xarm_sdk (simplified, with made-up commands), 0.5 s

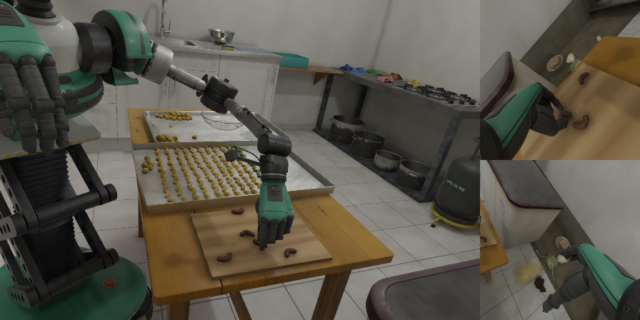R 488 -167 337, 0 0 -100, 100 0 0, 96, tips 15 -12 123, 21 106 124, 4 106 125, -13 107 122, -28 104 102. L 612 222 25, 0 1 -100, -69 72 0, 8, tips 15 -31 124, 15 -63 125, 7 -44 74, -10 -40 66, -21 -39 59. Base. Camera 903 -307 490, -54 74 -41, 76 63 13
right.set_servo_cartesian([488.0, -167.5, 337.0, 179.9, 0.0, 90.0])
right.set_gripper_position(850)
right.move_thumb(14.9, -12.0, 123.1)
right.move_index(21.1, 105.6, 124.2)
right.move_middle(3.9, 106.3, 125.3)
right.move_ring(-12.6, 106.7, 121.6)
right.move_little(-28.1, 104.4, 102.2)
left.set_servo_cartesian([611.6, 222.4, 24.8, 179.8, 0.5, -136.0])
left.set_gripper_position(67)
left.move_thumb(14.7, -31.2, 124.4)
left.move_index(15.2, -63.4, 125.1)
left.move_middle(6.5, -44.1, 73.7)
left.move_ring(-10.0, -40.3, 66.0)
left.move_little(-21.1, -39.2, 59.3)
base.move(0.0, 0.0, 0.0)

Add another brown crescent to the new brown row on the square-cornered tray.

right.set_servo_cartesian([487.9, -167.4, 337.1, 179.9, 0.0, 90.0])
left.set_servo_cartesian([610.9, 222.9, 19.5, 179.3, 0.4, -136.0])
left.set_gripper_position(0)
left.move_thumb(15.1, -39.6, 124.7)
left.move_index(16.1, -56.1, 125.8)
left.move_middle(6.5, -44.1, 73.4)
left.move_ring(-10.1, -40.5, 65.2)
left.move_little(-21.6, -39.1, 59.4)
